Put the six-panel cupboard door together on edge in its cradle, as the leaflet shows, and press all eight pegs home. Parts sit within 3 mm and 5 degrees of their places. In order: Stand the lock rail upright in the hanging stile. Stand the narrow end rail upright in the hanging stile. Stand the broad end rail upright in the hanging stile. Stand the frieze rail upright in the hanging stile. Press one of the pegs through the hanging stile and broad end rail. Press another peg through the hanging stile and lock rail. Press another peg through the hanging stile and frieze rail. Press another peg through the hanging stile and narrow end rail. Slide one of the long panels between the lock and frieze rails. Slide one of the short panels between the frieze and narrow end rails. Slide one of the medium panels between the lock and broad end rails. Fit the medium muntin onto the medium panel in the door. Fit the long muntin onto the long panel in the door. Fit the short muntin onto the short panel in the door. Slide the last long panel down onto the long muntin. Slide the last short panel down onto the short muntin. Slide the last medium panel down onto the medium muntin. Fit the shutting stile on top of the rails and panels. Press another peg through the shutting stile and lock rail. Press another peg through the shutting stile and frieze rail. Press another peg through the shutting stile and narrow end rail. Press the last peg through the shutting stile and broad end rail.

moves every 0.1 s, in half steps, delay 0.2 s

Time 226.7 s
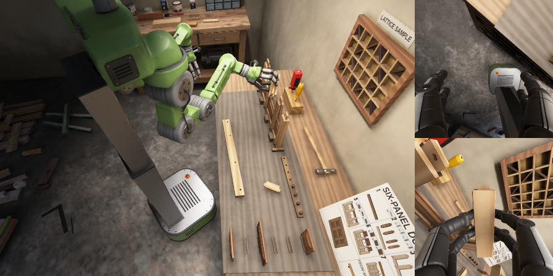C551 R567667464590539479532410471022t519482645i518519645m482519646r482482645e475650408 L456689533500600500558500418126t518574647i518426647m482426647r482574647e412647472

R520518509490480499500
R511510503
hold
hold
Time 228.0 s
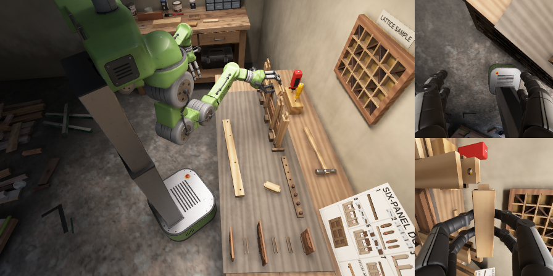C551 R574675472593537501537407502022t518482645i518519645m482519646r482482645e475653405 L456689533500600500558500418126t518574647i518426647m482426647r482574647e412647472

R498518497
R499512498
R501506497
R501506497
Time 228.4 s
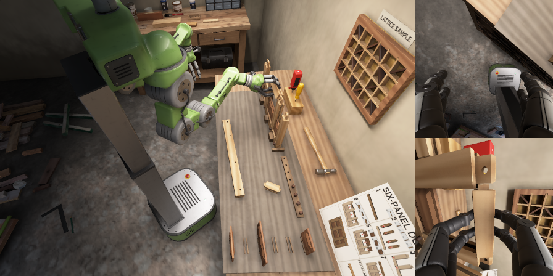C551 R573681472593536501536407502022t518482645i518519645m482519646r482482645e475655405 L456689533500600500558500418126t518574647i518426647m482426647r482574647e412647472

R505506497
R508508497
R508510495502500496500
R506510494503500489500
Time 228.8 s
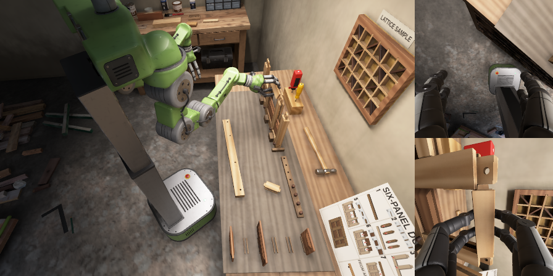C551 R573681473593536501536407503022t518482645i518519645m482519646r482482645e476655406 L455689533500600500558500418126t518574647i518426647m482426647r482574647e412647472

R501514494502500477500
R498518497503500467500
R495522496504500465500
R495524496504498465500t501524488r500532483
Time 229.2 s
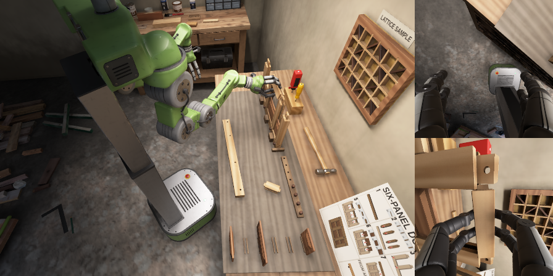C551 R575681472596527500527404503022t518482645i518520645m482520646r482483645e476657406 L455689533500600500558500418126t518574647i518426647m482426647r482574647e412647472

R495522496504498472500 L501498497
R494524494504498483500
R494520494
R497516492504500500500
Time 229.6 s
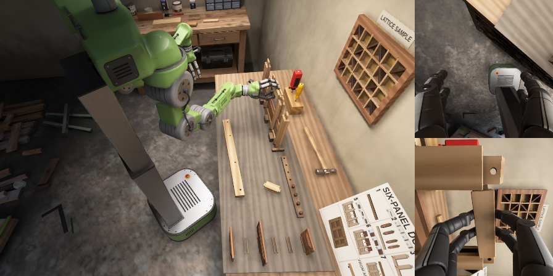C551 R574684473600502501502400503022t518482645i518520645m482521646r482484645e475662407 L455689533500600500558500418126t518574647i518426647m482426647r482574647e412647472

R500512493
hold
hold
R502502492507500507500
